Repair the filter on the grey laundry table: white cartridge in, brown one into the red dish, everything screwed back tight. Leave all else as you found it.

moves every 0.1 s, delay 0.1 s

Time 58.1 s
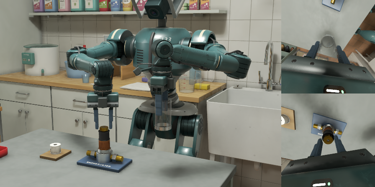C511 R469602566501600501600499506039e434544632 L521582547501600500534499594056e589544570

R500500500500534500500e500505501
R500500500500550500500
R500500500500555500500
R500500501500555500500
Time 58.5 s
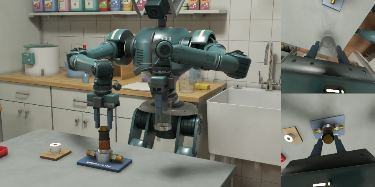C511 R469602566501600501589500454039e434545632 L521582547501600500534499594056e589544570

R500501501500555500500
R500500500500555500500
R500500500500556500500
R500500500500556500500
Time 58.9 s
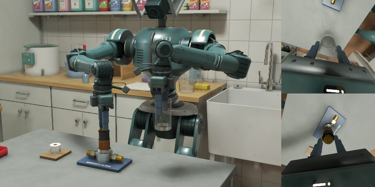C511 R469602566501600501515500401039e434546633 L521582547501600500534499594056e589544570

R500500500500555500500
R500500500500555500500
R500500500500555500500
R500500500500555500500
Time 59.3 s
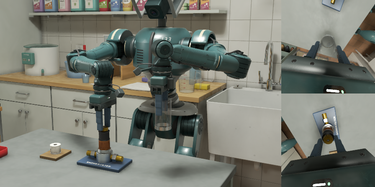C511 R469602566501600501446501416039e434547633 L521582547501600500534499594056e589544570

R500500500500556500500
R500500500500556500500
R500500500500555500500
R501500500500555500500e502507500
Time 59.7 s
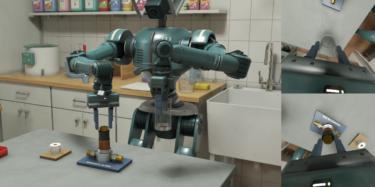C511 R469602566501600501400501494039e435548633 L521582547501600500534499594056e589544570

R501500500500555500500
R500500500500555500500
R500500500500556500500
R500500500500556500500
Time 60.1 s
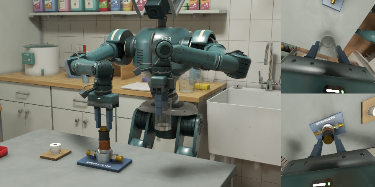C511 R469602566501600500421500562039e435550633 L521582547501600500534499594056e589544570

R500500500500555500500
R500500500501555500500
R500500501501555500500
R500500501500555500500
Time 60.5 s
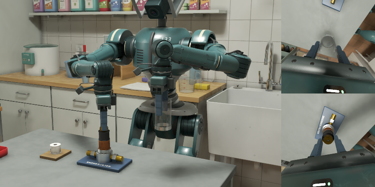C511 R469602566501600501493499600039e436552633 L521582547501600500534499594056e589544570

R500500500500556500500
R500500500500543500500
R500501500500521501500
hold
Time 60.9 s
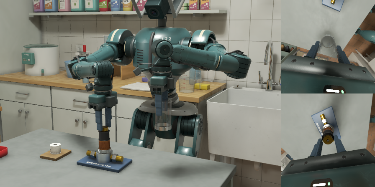C511 R469602566500600500559499581039e436554633 L521582546501600500534499594056e589544570

hold
R500500500500500499461
hold
hold
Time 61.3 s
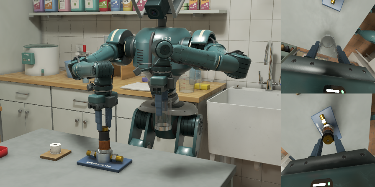C511 R469602566501600500560499580029e436554633 L521582547501600500534499594056e589544570

hold
hold
hold
R500500500500487500500
R500499500500465500500
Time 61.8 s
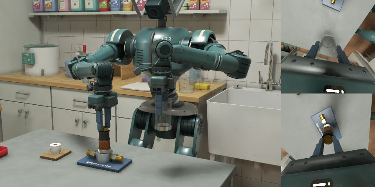C511 R469602566501600500558499582029e436554633 L521582546501600500534499594056e589544570

R500499500500450500500
R500499500500445500500
R500499500500445500500
R500499500500445500500
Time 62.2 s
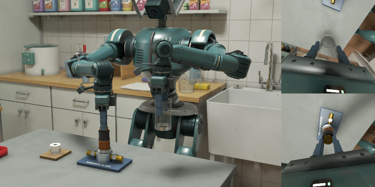C511 R469602566501600501488499599029e436552633 L521582546501600500534499594056e589544570

R500499500500444500500
R500499500500444500500
R500499500500445500500
R500499501500445500500
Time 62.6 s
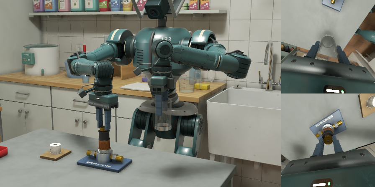C511 R469602566501600501419500558029e435550633 L521582546501600500534499594056e589544570

R500499501499444500500
R500499501500444500500
R500499500500445500500
R500499500500445500500
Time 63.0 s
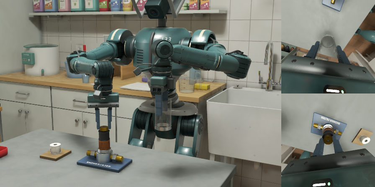C511 R469602566501600501402501479029e435548633 L521582546501600500534499594056e589544570

R500499500500444500500
R500499501500444500500
R500499500500445500500
R500499500500445500500e500500500
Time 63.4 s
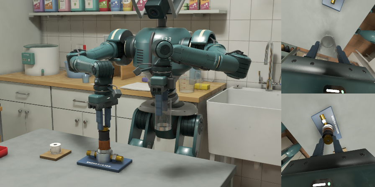C511 R469602566501600501459501409029e434546633 L521582546501600500534499594056e589544570

R500499500500444500500
R499499500500444500500
R499499500500445500500
R499499500500445500500
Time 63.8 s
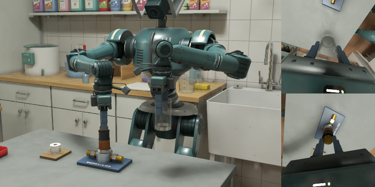C511 R469602566501600501530500405029e434546633 L521582546501600500534499594056e589544570

R500499500500444500500
R500499500500444500500
R500499500500445500500
R500499500500445500500
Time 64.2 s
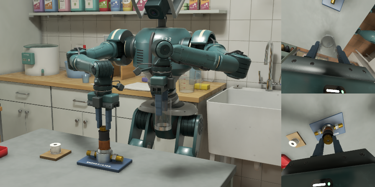C511 R469602566501600501591500458029e434545632 L521582546501600500534499594056e589544570

R500499500500457500500
R500499500500479500500
hold
hold
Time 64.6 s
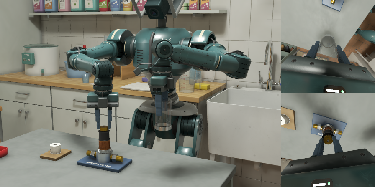C511 R469602566501600501600499506029e434544632 L521582546501600500534499594056e589544570

hold
hold
R500498500
hold
hold
R500498500500500500510
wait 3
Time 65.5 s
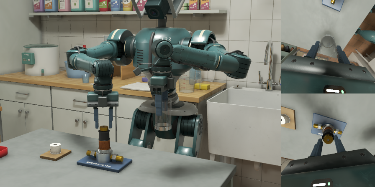C511 R469601566501600501600499506039e434544632 L521582547501600500534499594056e589544570

R500501500500512500500
R500500500500534500500
R500500500500550500500
R500500500500555500500
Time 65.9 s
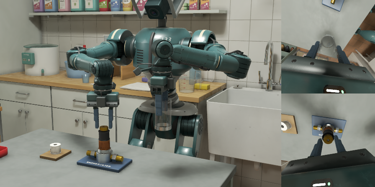C511 R469601566501600501599499483039e434544632 L521582547501600500534499594056e589544570

R500500500500555500500
R500500501500555500500
R500500501500556500500
R500500500500556500500
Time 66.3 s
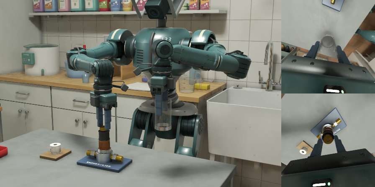C511 R469601566501600501554500416039e434545632 L521582547501600500534499594056e589544570

R500500500500555500500e501506500
R500500500500555500500
R500501500500555500500
R500500500500555500500
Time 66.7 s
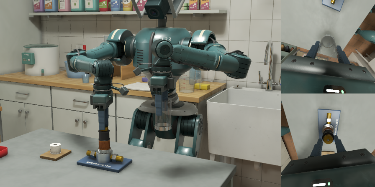C511 R469601566501600501464501407039e434547633 L521582546501600500534499594056e589544570

R500500500500556500500
R500500500500556500500
R500500500500555500500
R500500500500555500500
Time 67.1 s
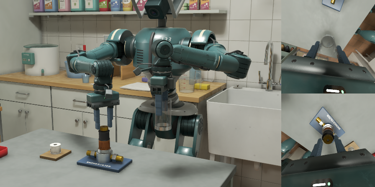C511 R469601566501600501411501454039e435548633 L521582547501600500534499594056e589544570

R501500500500555500500
R500500500500555500500
R500500500500556500500
R500500500500556500500
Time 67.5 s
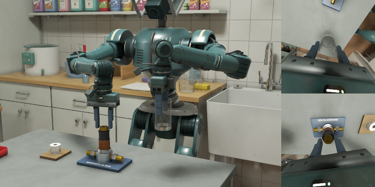C511 R469601566501600500406501534039e435549633 L521582547501600500534499594056e589544570

R500500501501555500500
R500500501501555500500
R500500500500555500500e503508499
R500500500500555500500
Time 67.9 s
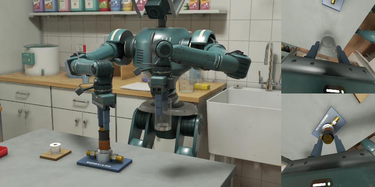C511 R469601566501600501463499593039e435550633 L521582547501600500534499594056e589544570

R500500500500556500500
R500500500500556501500
R500500500500543501500
R500500500500521500500
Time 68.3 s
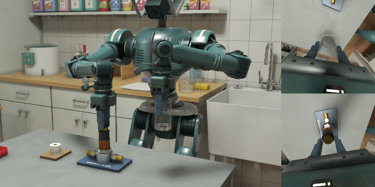C511 R469601566501600500544499590039e436553633 L521582547501600500534499594056e589544570

hold
hold
R500500500500499500461
hold
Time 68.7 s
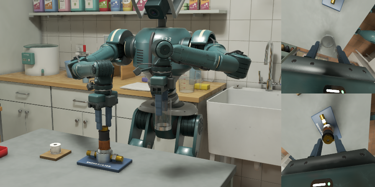C511 R469601566501600500559499580039e436554633 L521582547501600500534499594056e589544570

R500500500500500500500
hold
hold
hold
R500500500500487500500
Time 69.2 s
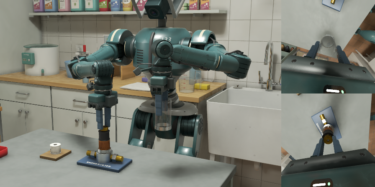C511 R469601566501600500559499581028e436554633 L521582546501600500534499594056e589544570

R500500500500465500500
R500500500500450500500
R500500500500446500500
R500500500500445500500
